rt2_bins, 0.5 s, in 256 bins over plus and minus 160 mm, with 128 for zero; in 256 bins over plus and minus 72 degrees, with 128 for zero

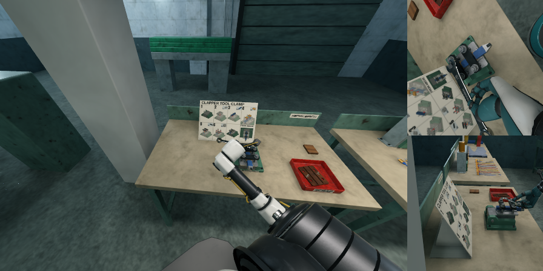R 443 -473 1042, 86 -47 -21, -32 -17 -93, 0, tips 23 45 120, 27 65 125, 8 54 120, -10 40 67, -22 39 59. Base. Camera 62 -51 1568, 65 -41 -65, -53 -85 0

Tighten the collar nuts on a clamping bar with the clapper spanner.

0 128 127 124 127 127 128 255 128 128 128 128 128 128 128 128 128 128 128 128 128 128 128 128 128 128
